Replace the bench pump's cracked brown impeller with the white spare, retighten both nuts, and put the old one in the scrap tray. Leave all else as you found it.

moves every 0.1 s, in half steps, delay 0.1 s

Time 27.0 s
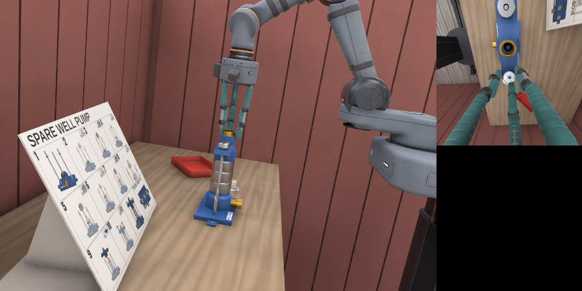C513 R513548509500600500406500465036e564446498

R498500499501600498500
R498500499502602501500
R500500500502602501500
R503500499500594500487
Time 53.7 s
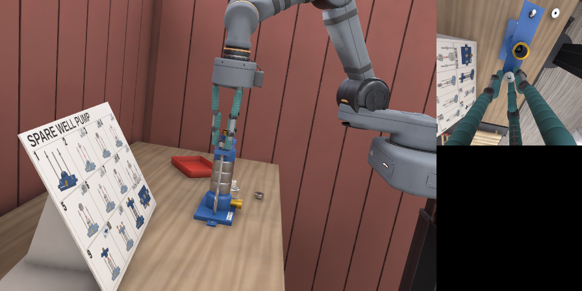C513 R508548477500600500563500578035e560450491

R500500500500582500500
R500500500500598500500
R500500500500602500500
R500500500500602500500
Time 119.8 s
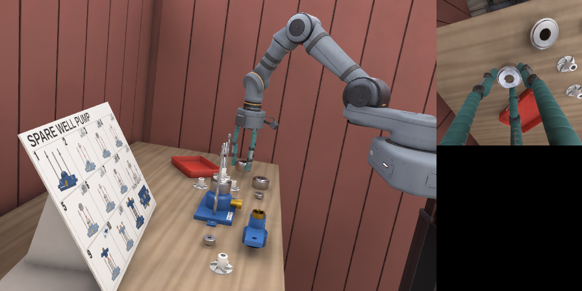C513 R534590579500600500536500407056e561470554

R500498500
hold
R500502500
R500514500
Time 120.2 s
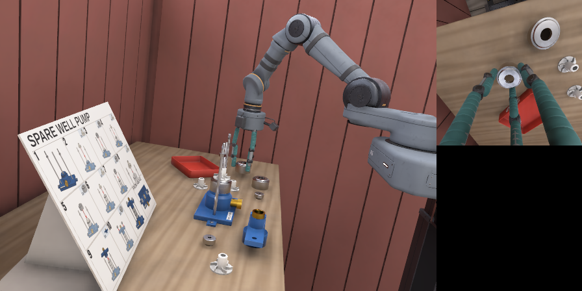C513 R534590579500600500536500407056e561470555

R500526500
R500522500
R500512500
hold
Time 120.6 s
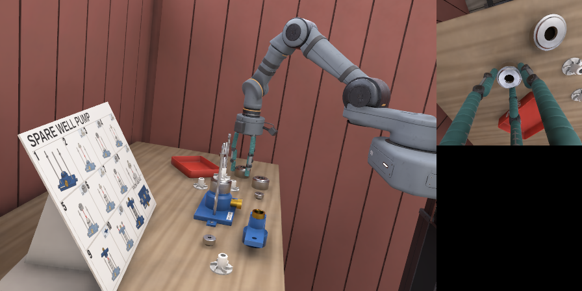C513 R534595579500600500536500407056e560473556

hold
hold
R498502499500500500515
hold
hold
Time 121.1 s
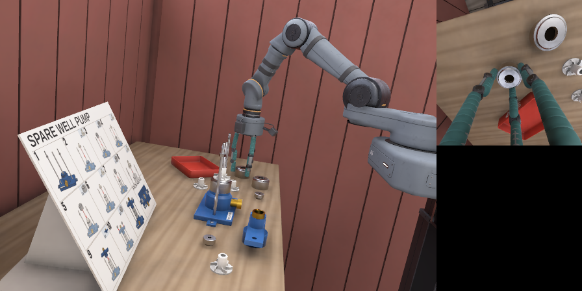C513 R534595579500600500536500407059e559473556

hold
hold
hold
hold
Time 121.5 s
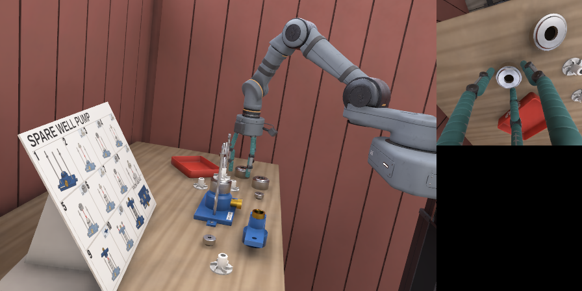C513 R534595579500600500536500407072e559473556

hold
R502486501
R502468501
R500444500
R499424497498500499500
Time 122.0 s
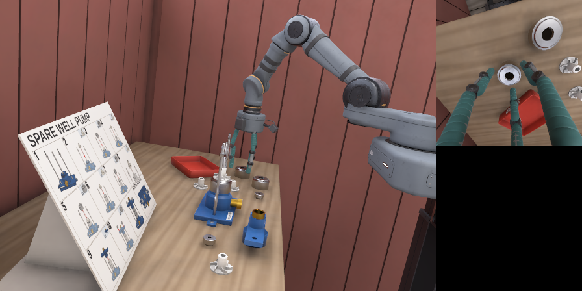C513 R534588579500600501536501407072e562468554

R498408495
R498402490
R494402477
R489406461
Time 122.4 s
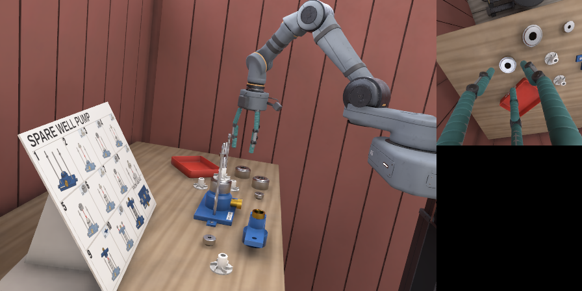C513 R533567576499600500536500407072e569457546

R484416443
R480426429500500500463
R478438419
R477450412
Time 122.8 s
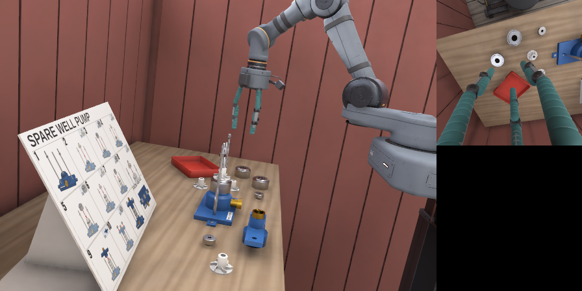C513 R529550562499600501536501407066e573449533

R476460407499498497500
R475468404
R474474401
R475480400
